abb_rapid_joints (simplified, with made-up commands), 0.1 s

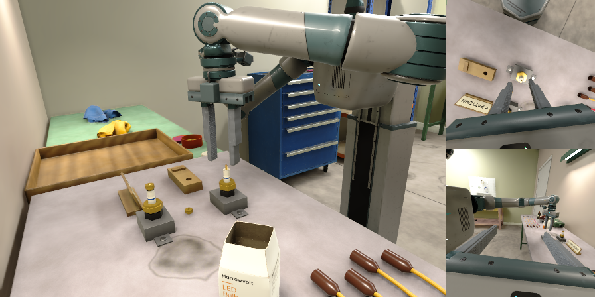R joints 36 34 -1 122 -58 80 -24, 455 -134 291, -11 99 -10, 99 10 -7, 128. L joints 90 48 -80 87 -90 100 -102, 665 352 118, 0 -1 -100, -63 78 -1, 45. Torso joints 696. Camera 834 904 333, -28 -90 -32, -95 31 -5
T_ROB_R: MoveAbsJ [36.1,34.3,-1.2,122.0,-57.7,79.8,-24.0], v10, fine, tool0;
T_ROB_R: g_MoveTo 128.0;
T_ROB_L: MoveAbsJ [90.2,47.8,-79.6,86.6,-90.4,100.0,-102.2], v10, fine, tool0;
T_ROB_L: g_MoveTo 44.8;
Set_torso [695.6];

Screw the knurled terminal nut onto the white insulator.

T_ROB_R: MoveAbsJ [36.8,34.4,-1.3,121.9,-57.6,79.8,-23.5], v30, fine, tool0;
T_ROB_L: MoveAbsJ [93.4,43.8,-81.1,77.9,-89.7,101.2,-71.1], v400, fine, tool0;
T_ROB_L: g_MoveTo 45.4;
Set_torso [691.0];
